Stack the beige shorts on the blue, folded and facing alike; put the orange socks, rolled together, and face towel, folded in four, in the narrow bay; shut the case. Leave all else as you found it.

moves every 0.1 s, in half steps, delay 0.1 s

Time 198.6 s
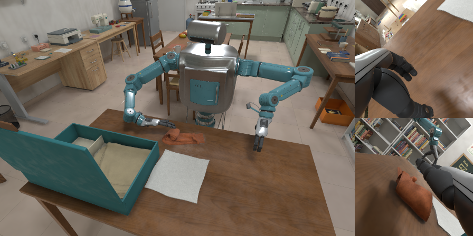C538 R474698470548587487584450477030t556604574i527644596m505653602e426650546 L595677421500600500534500594064t515493624i521414625m504414626e664619484

hold
hold
hold
R500504500
R500510500
R500512500
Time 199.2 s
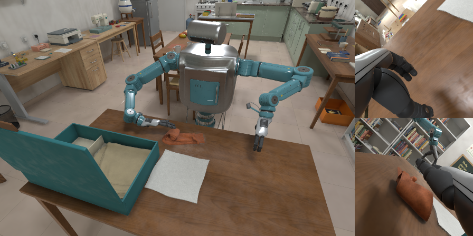C538 R474698470548587487583450477030t556604574i527644596m505653602e427651546 L595677421500600500534500594064t515493624i521414625m504414626e664619484

R500512500
R500512500
R500512500
R500512500
R500512500
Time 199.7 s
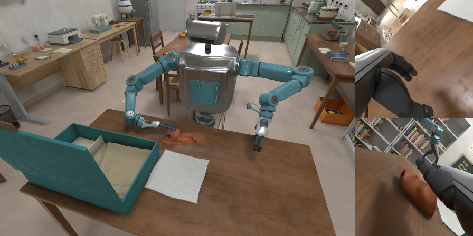C538 R474702470548587487583450477030t556604574i527644596m505653602e428652546 L595677421500600500534500594064t515493624i521414625m504414626e664619484

R501512501
R503512500
R501512499
R500512500
R499510501
